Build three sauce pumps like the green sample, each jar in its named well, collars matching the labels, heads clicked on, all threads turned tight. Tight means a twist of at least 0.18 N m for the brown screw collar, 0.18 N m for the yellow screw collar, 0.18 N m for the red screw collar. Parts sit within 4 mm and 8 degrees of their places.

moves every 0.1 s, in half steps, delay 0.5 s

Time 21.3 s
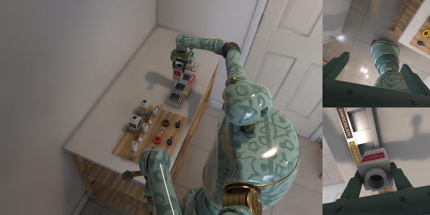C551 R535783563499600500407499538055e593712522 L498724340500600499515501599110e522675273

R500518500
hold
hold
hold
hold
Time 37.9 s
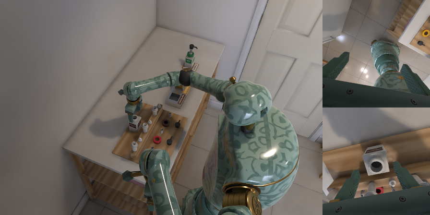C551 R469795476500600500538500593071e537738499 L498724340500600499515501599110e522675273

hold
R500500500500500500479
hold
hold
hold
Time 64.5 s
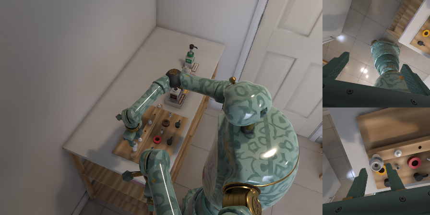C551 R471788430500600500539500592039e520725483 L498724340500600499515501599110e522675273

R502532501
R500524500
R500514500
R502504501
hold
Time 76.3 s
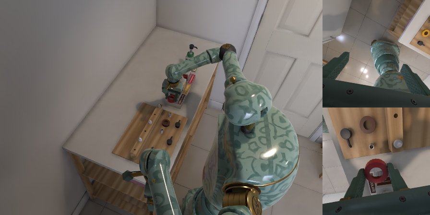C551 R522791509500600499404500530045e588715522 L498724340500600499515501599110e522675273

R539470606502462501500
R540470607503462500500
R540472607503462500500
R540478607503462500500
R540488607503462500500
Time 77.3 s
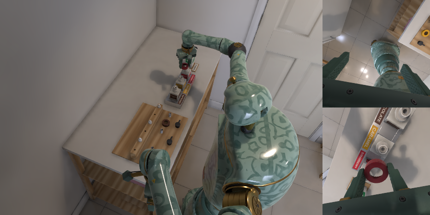C551 R543777565500600499407499464045e600712521 L498724340500600499515501599110e522675273

R500520500502484501500
R498504499
hold
hold
hold
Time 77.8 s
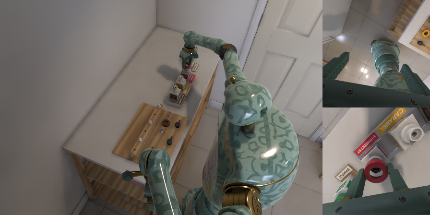C551 R548790578500600499423500436045e590715522 L498724340500600499515501599110e522675273

hold
R498500499
hold
R500500497
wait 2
R502500501
R503502502
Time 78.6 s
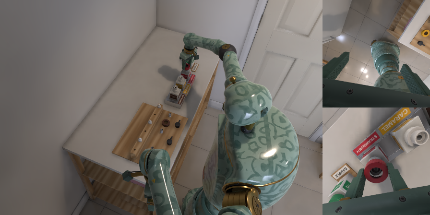C551 R548792577500600500426500433045e589715522 L498724340500600499515501599110e522675273

hold
R502504501
R500506500
R500508500
hold
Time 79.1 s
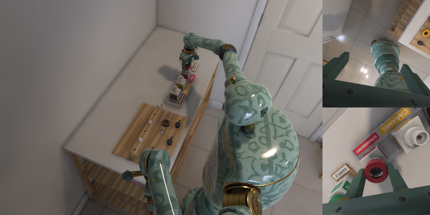C551 R548792577500600500426500433045e589715522 L498724340500600499515501599110e522675273

hold
hold
R503498500
R503494500
hold
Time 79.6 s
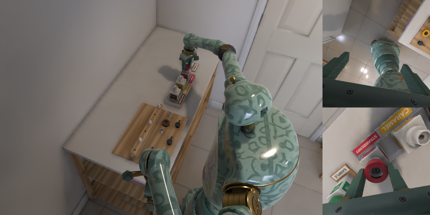C551 R548793578500600500426500433045e588716522 L498724340500600499515501599110e522675273

R501498498
hold
R501502498
R501506498
R501508498
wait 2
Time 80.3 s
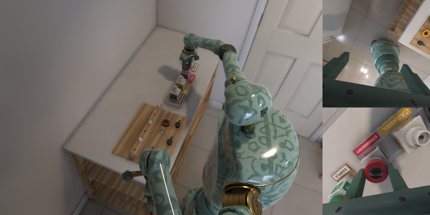C551 R548792578500600500426500433045e589716522 L498724340500600499515501599110e522675273

hold
R502500501500500500504
R502504501
R502506501
R500504500500508500500
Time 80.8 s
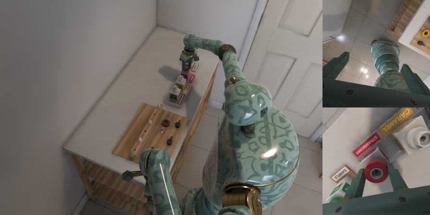C551 R548794577500600500426500433045e589716522 L498724340500600499515501599110e522675273

R500502500500544500500
R500502500500584500500
R502502501500606500500
R502502501499612502500
R502502501499614502500
R502502501500614500500
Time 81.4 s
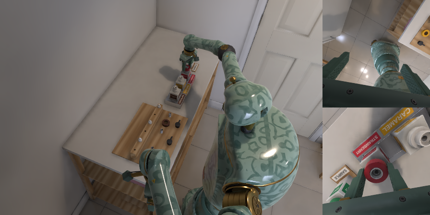C551 R548794578500600500425500434046e588716522 L498724340500600499515501599110e522675273

R500504500500614500500
R502504501500612500500
R502502501499612502500
R502502501497614500500
R502504501497614500500
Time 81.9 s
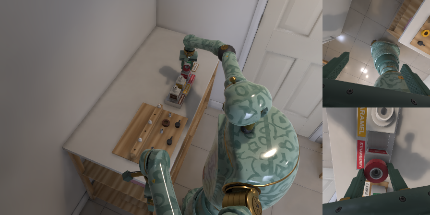C551 R548795578500600500401500515046e588716522 L498724340500600499515501599110e522675273

R500504500500612500500
R501504498500612500500
R503502500499614502500
R502502501499614502500
R502504501497614500500
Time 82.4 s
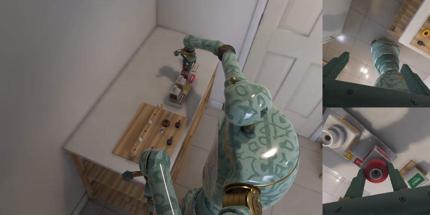C551 R548795578500600500460500591046e588717522 L498724340500600499515501599110e522675273

R500504500497612500500
R500504500500612500500
R501504498500614500500
R503504500499614502500
R502504501499612502500
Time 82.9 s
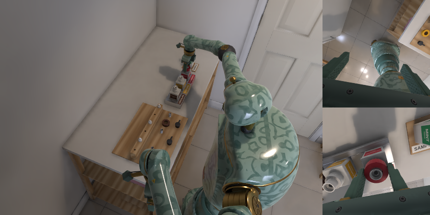C551 R548795578500600500555500583046e588717522 L498724340500600499515501599110e522675273

R500504500499612502500e496498502
R500504500499614502500
R500504500499614502500
R500504500499614502500
R500504500499612502500
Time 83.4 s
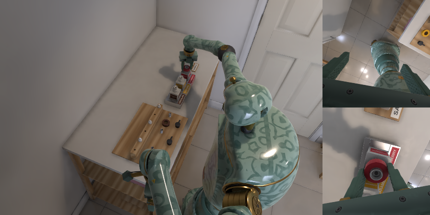C551 R548795578500600500599500489046e588717522 L498724340500600499515501599110e522675273

R500504500499612502500
R500504500500606500500
R500504500500570500500
hold
hold
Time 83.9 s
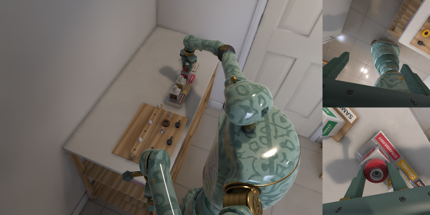C551 R548795578500600500553500415046e587716522 L498725340500600499515501599110e522675273

hold
R502502501500502500513
R502500501500494500500
R500498500500456500500
R500498500502414501500
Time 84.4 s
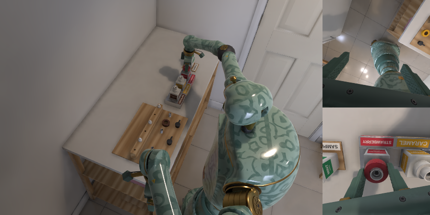C551 R548795578500600500486500401046e588717522 L498724340500600499515501599110e522675273

R500498500502392501500
R501500498500386500500
R500500500500386500500
R500500500500386500500
R501498498502388501500
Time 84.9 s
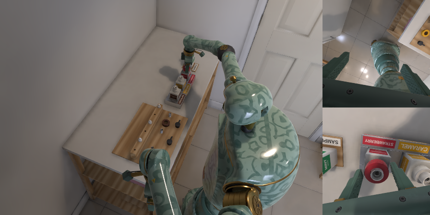C551 R548795578500600500506500400059e587717522 L498724340500600499515501599110e522675273

R501498498502388501500
R502498501502386501500
R500500500501386498500
R500500500501386498500
R500500500500388500500
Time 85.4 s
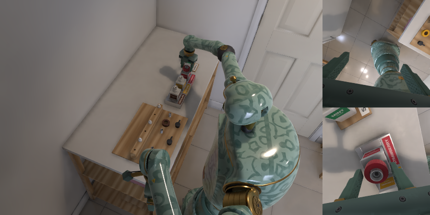C551 R548795578500600500588500452059e587717522 L498724340500600499515501599110e522675273

R501498498502388501500
R501500498502386501500
R500500500503386500500
R500500500501388498500
R500498500500388500500
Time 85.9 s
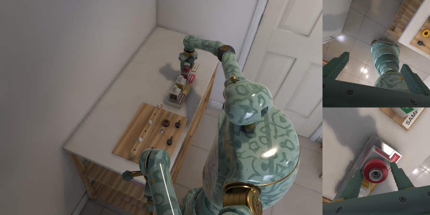C551 R548795578500600500587500550059e588717522 L498724340500600499515501599110e522675273

R500498500500386500500
R501500498502386501500
R501500498502388501500
R500498500502388501500
R500500500503386500500
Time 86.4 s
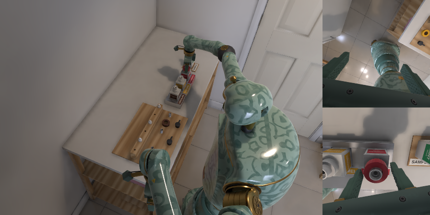C551 R548795578500600500504500600059e588717522 L498724340500600499515501599110e522675273

R500500500503386500500
R503498500500388500500
R502498501500388500500
R500500500502388501500
R500500500502386501500
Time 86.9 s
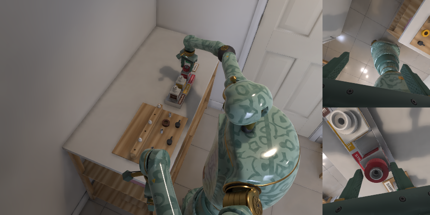C551 R548795578500600500417500556059e588717522 L498724340500600499515501599110e522675273

R500498500502394501500
R501500498500432500500
R501500498500472500500
hold
hold
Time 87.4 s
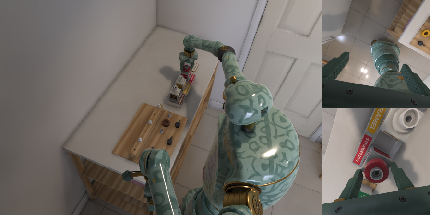C551 R548795578500600500409500459059e588718522 L498724340500600499515501599110e522675273

hold
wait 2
R502498501
hold
hold
R501500498
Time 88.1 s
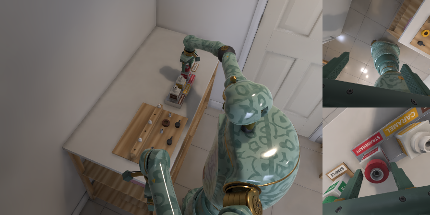C551 R548795578500600500433500426059e588718522 L498724340500600499515501599110e522675273

hold
R500500500500500500481
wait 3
R503500500500526500500
R503500500500568500500
R502500501500600500500
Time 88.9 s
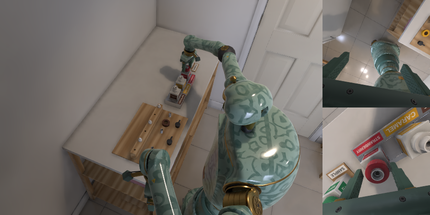C551 R548795578500600500433500426046e588718522 L498724340500600499515501599110e522675273

R500500500498612499500
R500500500498614499500
R500500500500614500500
R502500501500612500500
R502500501500612500500
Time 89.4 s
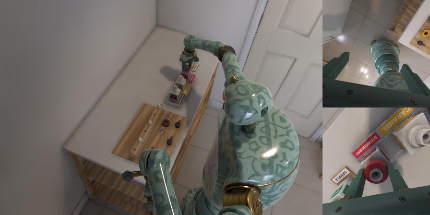C551 R548795578499600500418500442046e588718522 L498724340500600499515501599110e522675273

R502502501498614499500
R502502501498614499500
R502502501500614500500
R502502501500614500500
R502502501500614500500
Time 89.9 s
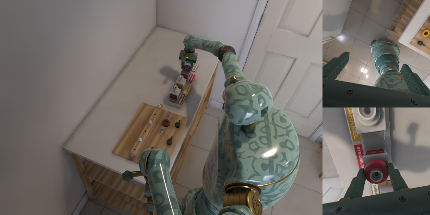C551 R548795578500600500407500538046e588718522 L498724340500600499515501599110e522675273

R502502501498614499500
R502502501498612499500
R502502501500614500500
R500502500500614500500
R502502501500614500500
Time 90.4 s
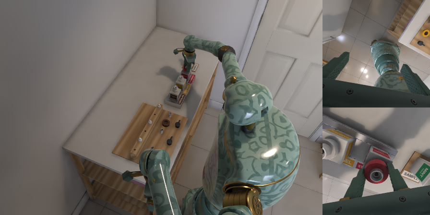C551 R548795578500600500484500599046e588718522 L498724340500600499515501599110e522675273

R502500501498614499500
R502500501498614499500
R500500500500614500500
R500500500500612500500
R500500500500612500500
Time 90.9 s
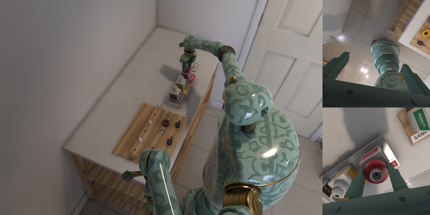C551 R548796578500600500575500566046e588718522 L498724340500600499515501599110e522675273

R500500500500614500500
R500500500500614500500
R502500501500614500500
R502500501500614500500
R502500501500614500500
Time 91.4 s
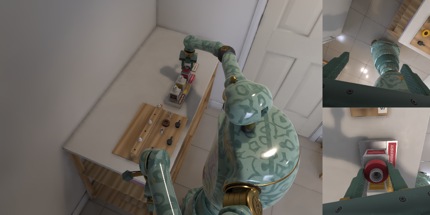C551 R548796578500600500596500470046e588718522 L498724340500600499515501599110e522675273

R500500500500590500500
R500500500500546500500
hold
hold
R502500501500500500513
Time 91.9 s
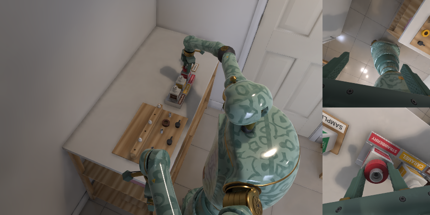C551 R548796578500600500525500403046e588718522 L498724340500600499515501599110e522675273

hold
hold
hold
R500498500500492500500
R500498500500456500500
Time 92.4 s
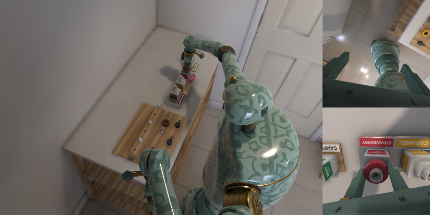C551 R548796578500600500485500401046e588718522 L498724340500600499515501599110e522675273

R500498500502416501500
R500500500502394501500
R500500500503390500500
R501500498501388498500
R501498498500388500500
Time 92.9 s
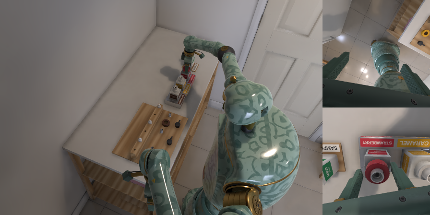C551 R549796578500600500486500401059e588718522 L498724340500600499515501599110e522675273

R500498500500388500500
R500500500502388501500
R501500498502390501500
R501498498500390500500
R500498500501388498500
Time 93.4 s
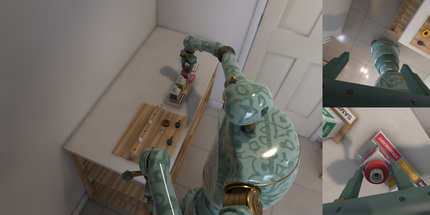C551 R548796578500600501567500426059e588718522 L498724340500600499515501599110e522675273

R500500500503388500500
R500500500502390501500
R502498501500390500500
R501500498500388500500
R500500500502388501500
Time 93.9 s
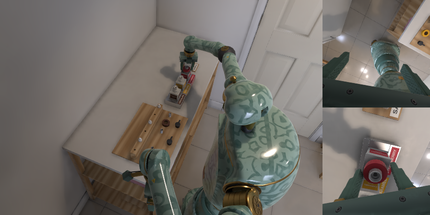C551 R548796578500600500599500516059e588719522 L498724340500600499515501599110e522675273

R502500501503388500500
R502498501503390500500
R501498498500390500500
R501498498500390500500
R500500500503388500500
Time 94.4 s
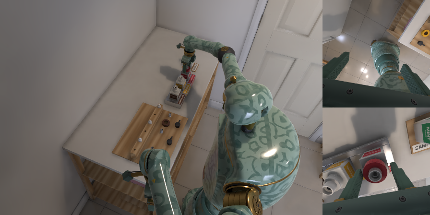C551 R548796578500600500540500592059e588719522 L498724340500600499515501599110e522675273

R500500500503388500500
R500500500502390501500
R501500498500390500500
R501498498500390500500
R500498500502388501500
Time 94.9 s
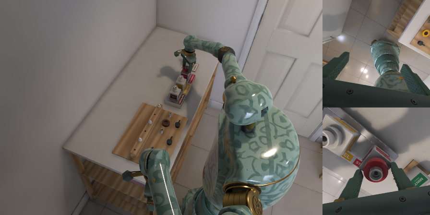C551 R548796578500600500444500583059e588719522 L498724340500600499515501599110e522675273

R500500500502388501500
R500500500502396501500
R500498500500434500500
R502498501500474500500
hold
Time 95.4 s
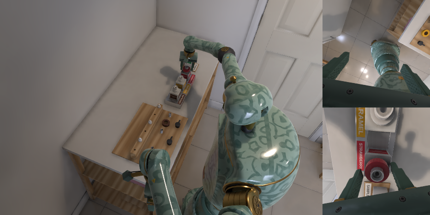C551 R548796578500600500400500498059e588720522 L498724340500600499515501599110e522675273

R501500498
hold
hold
R500498500500500500481
hold
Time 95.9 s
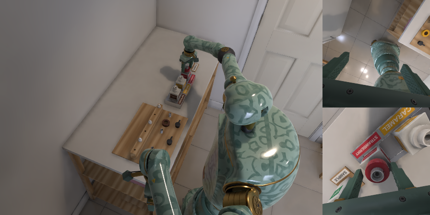C551 R548796578500600500425500434059e588720522 L498724340500600499515501599110e522675273

hold
hold
R500500500500508500500
R500500500500544500493
R500500500500582500504
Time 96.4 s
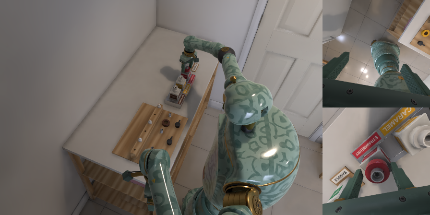C551 R548796578500600500425500434054e589720522 L498724340500600499515501599110e522675273

R502500501500602500500
R502500501500608500500
R500500500500608500500
R500500500500608500500
R500500500500608500500
